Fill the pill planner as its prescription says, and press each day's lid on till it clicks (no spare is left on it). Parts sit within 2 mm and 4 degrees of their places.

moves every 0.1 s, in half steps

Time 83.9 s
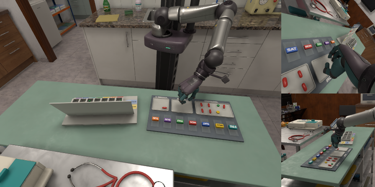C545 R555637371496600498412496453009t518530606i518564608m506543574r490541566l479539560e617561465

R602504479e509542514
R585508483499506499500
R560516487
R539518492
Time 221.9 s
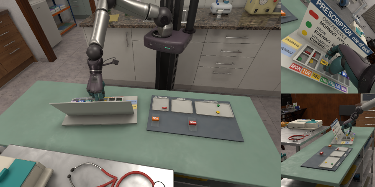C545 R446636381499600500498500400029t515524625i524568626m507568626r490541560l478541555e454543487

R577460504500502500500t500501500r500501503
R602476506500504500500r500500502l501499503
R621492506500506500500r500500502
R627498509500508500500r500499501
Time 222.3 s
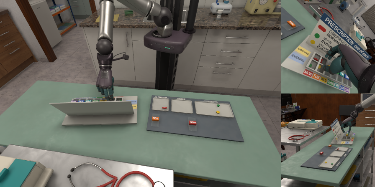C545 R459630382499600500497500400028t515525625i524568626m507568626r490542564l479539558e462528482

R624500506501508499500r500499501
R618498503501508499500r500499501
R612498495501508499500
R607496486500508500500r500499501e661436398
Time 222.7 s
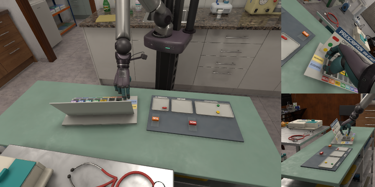C545 R483630382500600500491500400028t515526625i524568626m507568626r490541565l479539559e486509464

R605496473500508500500
R602498455499508501500
R598498435500506500500
R584498415500506500500
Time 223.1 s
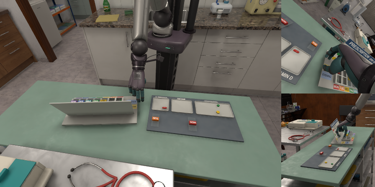C545 R501630375500600500487500401028t515526625i524568626m507568626r490540566l479539559e511504449

R569500408500506500500
R553502413
R541504427
R530508446500502500500
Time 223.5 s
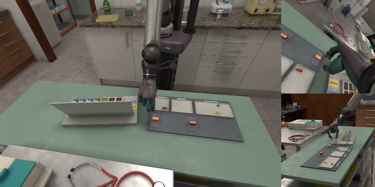C545 R510630361500600500484500401028t515526625i524568626m507568626r490540566l479539559e520508440

R518510465
R510510482
hold
hold
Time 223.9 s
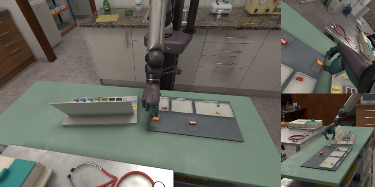C545 R514632354500600501483501401028t515526625i524568626m507568626r490540566l479539559e523511436

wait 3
R497498503
R496498504
hold
hold
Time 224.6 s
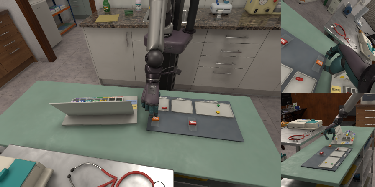C545 R513632354500600500483500401028t515526625i524568626m507568626r490540566l479539559e523511436

hold
R503510500
R507524498
R510540498499498501500
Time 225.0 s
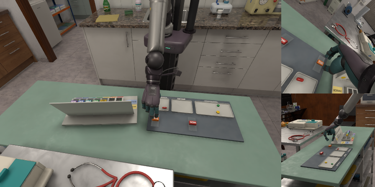C545 R514635354500600500483500401028t515526625i524568626m507568626r490540566l479539559e523512435

R508548497
R506548500
R503544500499498499500
R500534503
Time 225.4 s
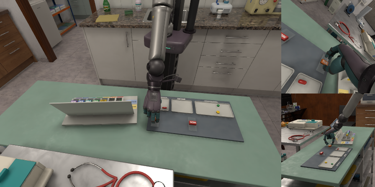C545 R515643353500600500485500401028t515526625i524568626m507568626r490540566l479539559e527517429

R500526503
R500512503500500500500
hold
hold
Rt500506500i500494500m500494500
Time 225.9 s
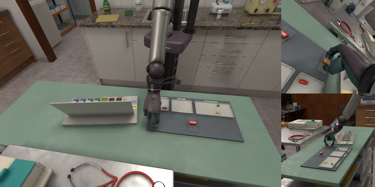C545 R515645354500600500485500401028t515526625i524568626m507568626r490540566l479539559e527519427

hold
Rt500506500i500494500m500494500
R499500501t500506500i500496500m500494500
Rt500506499i500499499m500499499
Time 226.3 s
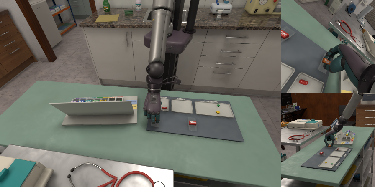C545 R515645353500600500485500401017t515531625i524563626m507563626r490540566l479539559e527519427

Rt500503499i499497499m500498499
Rt501507498i499495499m499497498r500500499l500500499
Rt501507498i499494499m499495498r500500497l500500497
Rl501500497
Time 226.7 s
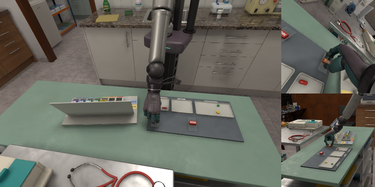C545 R515645353500600500485500401015t515532625i524561626m506562625r490540565l479539558e527519427

Rt501508498r500500497
Rr500500497l501501498
hold
Rr500500497l500500498
Rr500501497l500500498
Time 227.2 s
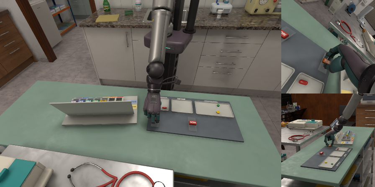C545 R515645353500600500485500401014t515532625i524561626m506562625r490540560l479540554e527519427

R500498503
R500488503
R499474504r500501499l500501499
R496454504
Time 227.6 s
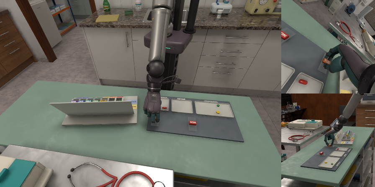C545 R515643354500600500485500401014t515532625i524561626m506561625r490541558l479540553e527518428

R492442512
R479442535500498500500
R465454566500496500500
R448472591500494500500
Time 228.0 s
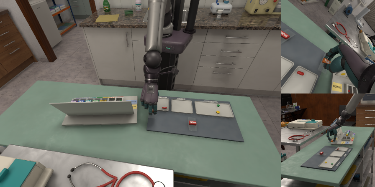C545 R511634360500600500486500401014t515532625i524561626m506561625r490541558l478541553e522511436

R441486602500492500500
R429496600500492500500
R417498592500492500500e404486565
R402500573501492499500e378502573
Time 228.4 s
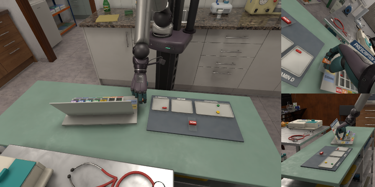C545 R499633377499600500491500400014t515532625i524561626m506561625r490541558l478541552e510506447

R394500555500492497500e355520587
R391502534501492499500e334544601
R395500519500494500500e325568615
R396496506500494500500e333592621
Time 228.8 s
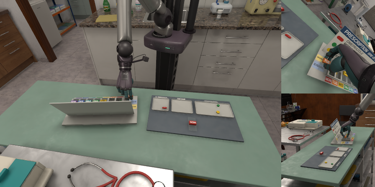C545 R481634383500600501496501400014t515532625i524561626m506561625r490541558l478541552e484511463

R391494499499494499500t500508497m500497499r499501499
R394494496499494499500
R404496497
R422500497497498500500
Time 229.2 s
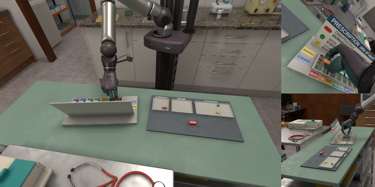C545 R463633382501600500498500400014t514532624i524561626m506562625r490542557l478541552e461529481

R445508499
R463510499
hold
R494502500
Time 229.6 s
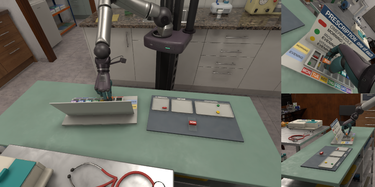C545 R456635382501600499499499400014t514532624i524561626m506562625r490542557l478541552e457537485

hold
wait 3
R504498498
hold
hold
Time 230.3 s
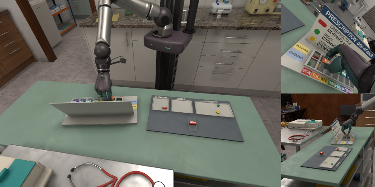C545 R457635381501600499499499400014t514532624i524561626m506562625r490542557l478541552e457537484

hold
R503510503501502501500
R503522503501504501500
R504528501
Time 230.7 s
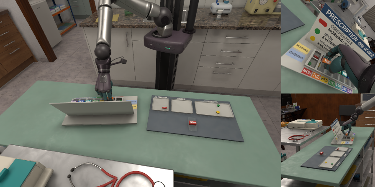C545 R457637381500600500498500400014t514532624i524561626m506562625r490542557l478541552e457536483

R501526501
R501520501
R500518503
R501518501
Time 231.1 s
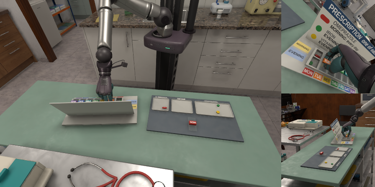C545 R457640381500600500497500400014t514532624i524561626m506561625r490542557l478541552e457537481

R503524503
R503528503t502508499
R502532504
hold
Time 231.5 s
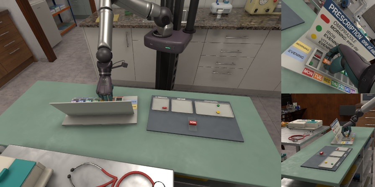C545 R457641381500600499497499400014t514531624i524560625m506561625r490542557l478541552e457537480

hold
R502524504e496510499
R502514504e496506502
R502504504e497502506
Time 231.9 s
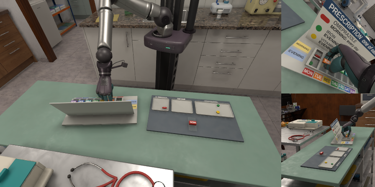C545 R457640381500600500497500400014t514532624i524560626m506561625r490542557l478541552e457537480

R502496504e500498506
R503492503e502496504
R503490503t501508498m500496499e502494504
Re500496503
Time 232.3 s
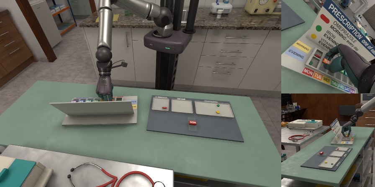C545 R457640381500600500497500400015t514532625i524561626m506562626r490542557l478541552e457537481

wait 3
Rt501504499i500498499m500497499
R501496501t500499500i500499500m500499500
Rt500498500i500502500m500502500
R501492501t500496500i500504500m500504500
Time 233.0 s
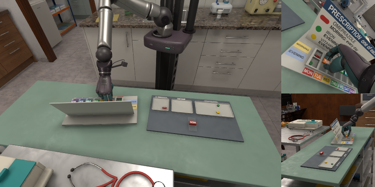C545 R457640381500600500497500400017t514531625i524562626m506562626r490542557l478541552e457537481

R501480501t500493499i500508499m500507499r500500502l500500502
R506464503t501495499i500506499m500505499l500500503
R524452503500502500500t501497500i500503500r500498506l500499503
R548448506t501500500l500500503
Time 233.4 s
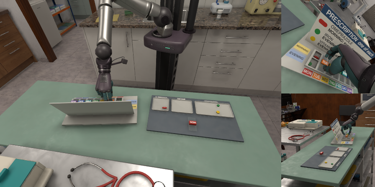C545 R458635382500600500497500400029t515525624i524569625m506568625r490542560l478541555e459534483

R584462505500502500500r500500503
R608480508500504500500m500499500r500500502l500500502
R618494506r500500502
R614498505500504500500r500500502
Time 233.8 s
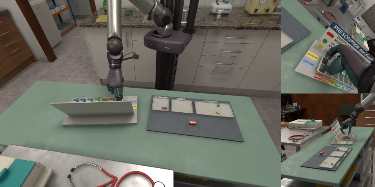C545 R474630382500600500495500400028t515525624i524568626m506568625r490541564l478540557e472517474

R608498500500504500500r500500502l501500501
R604498491500506500500
R605496484
R610496473500506500500l500499501
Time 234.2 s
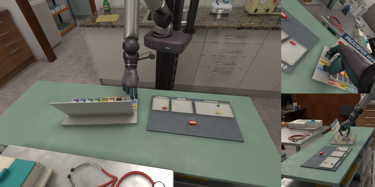C545 R490630381500600500492500400028t515525624i524568626m506568625r490541566l478540558e498504457

R617498465500506500500
R624498455500506500500
R625498448
R623498441500504500500
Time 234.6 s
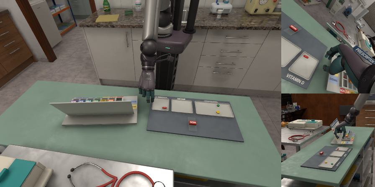C545 R513630373500600500488500401028t515525624i524568626m506568625r490540566l478539559e523503446

R620500438500506500500l501500500
R617498435500506500500
R615498434499506501500
R612498434499504501500
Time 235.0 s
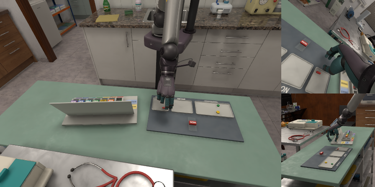C545 R531630363501600500485500401028t515525624i524568626m506568625r490540566l479539559e543506440

R611498436500504500500
R600500442500504500500
R586502448
R566508462
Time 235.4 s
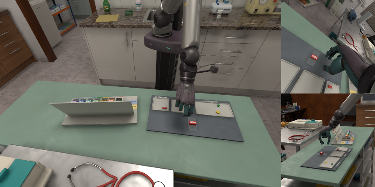C545 R551630351500600501482501402028t515525624i524568626m506568625r490540566l479539559e557512437

R547510472
R526510486
hold
hold
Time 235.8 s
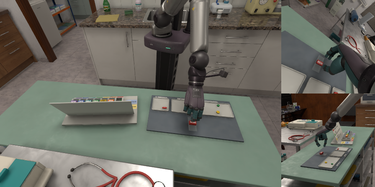C545 R557632347500600500482500402028t515525624i524568626m506568625r490540566l479539559e562516435

hold
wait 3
R496498504
hold
hold
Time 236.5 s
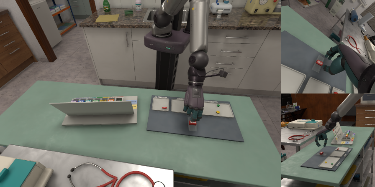C545 R557632347500600500482500402028t515525624i524568626m506568625r490540566l479539559e562516435

hold
R503510500
R505524497
R508540497
R508548497500498500500
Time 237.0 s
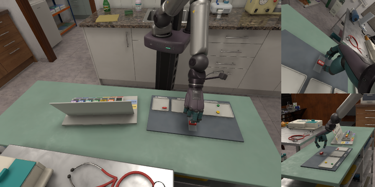C545 R558636346500600500482500402028t515525624i524568626m506568625r490540566l479539559e563518434

R506548500
R501544501
R499534501
R499524501
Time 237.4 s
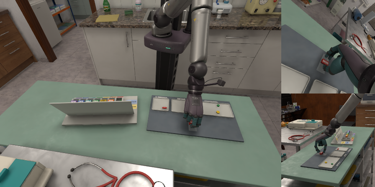C545 R559644346500600500483500401028t515525624i524568626m506568625r490540566l479539559e566524430

R499514501
hold
hold
Rt500504500i500494500m500495500
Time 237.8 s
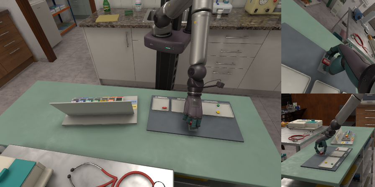C545 R559645346500600500483500401027t515526624i524568626m506568625r490540566l479539559e566525429

hold
Rt500504500i500494500m500495500
Rt500499500i500493499m500495500
Ri500493499m500495500
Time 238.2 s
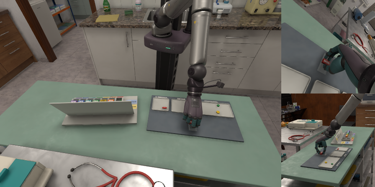C545 R559645346500600500483500401018t515528624i524561626m506561625r490540566l479539559e566525429

Ri499493500m500495500
Ri499499500m500495500
Ri499501500m500495500
Rt500502500i500498500m500499500
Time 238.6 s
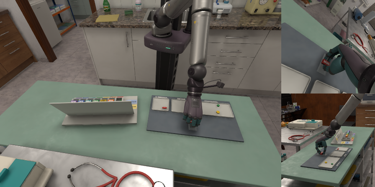C545 R559645346500600500483500401017t515525624i523558625m506556626r490540566l479539559e566525429

Rt500507499i500496499m500499499r500500499
Rt501510498i500494498m500498498r500500497l500500497
Ri499496498
Rt501510498i499495499m500496498r500500497
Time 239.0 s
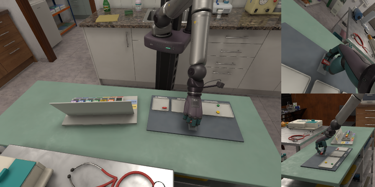C545 R559646346500600500483500401014t515527624i524556625m507557625r490540564l478540557e566525429

Rt500509498r500500497l501501498
Rl501501498
Rm499496499r500500497l501501498
R500498503r500500497l500500498
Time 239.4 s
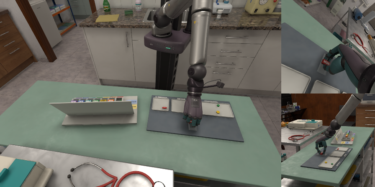C545 R559645346500600500483500401014t515527624i524556626m506556625r490540561l479541554e566525429

R500486503
R499472504t501509498r500501498l500501498
R495450506
R485438511
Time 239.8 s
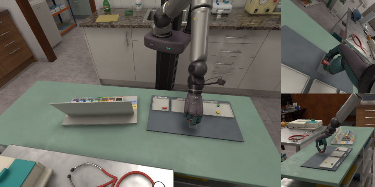C545 R558640346500600500483500401014t514527624i524556626m506556626r490541558l479541552e565522431

R458442526500498500500r500501499
R430456545500496500500
R403474561500494500500
R393488568500492500500
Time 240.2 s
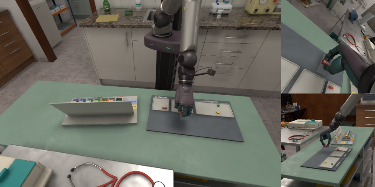C545 R549634352500600500485500401014t515527624i524556626m506556626r490542558l479542552e555513435

R388496571500492500500
R388498571500490500500
R388498571500490500500
R388498571500490500500
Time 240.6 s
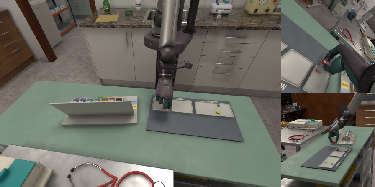C545 R529633364500600500491500400014t515527624i524556626m506556626r490542558l479542552e537507439

R386498570500490500500e377484535
R385498566501490499500e372490541
R382498560500492497500e361498550
R381500555500492497500e352506561
